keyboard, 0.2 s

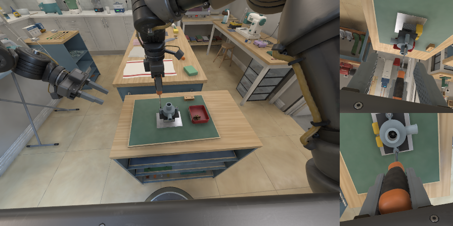R -48 299 409, 2 100 0, 14 0 -99, 29. L -274 309 351, 75 66 3, -5 0 100, 52. Base. Head -2 50. Camera 567, 0 76 65, 100 0 0

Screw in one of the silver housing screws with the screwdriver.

R> f5 q13 x29
